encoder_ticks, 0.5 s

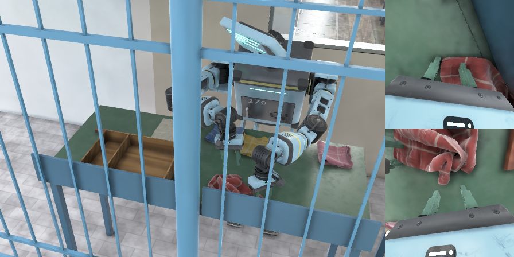R joints 121 28 -80 92 89 -89 64, 564 -88 83, 10 17 -98, 1 -98 -17, 50. L joints 114 -2 -71 38 64 -94 81, 683 63 14, 9 7 -99, 69 -72 1, 46. Torso joints 341. Base. Camera 1865 112 1170, -79 -22 -58, -27 96 0
3420,2365,1143,3089,3061,1040,2772,50,3346,2026,1242,2477,2772,975,2966,46,341,0,0,2048

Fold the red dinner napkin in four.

3421,2365,1143,3088,3061,1040,2771,50,3347,2018,1239,2464,2767,978,2961,39,341,0,0,2048
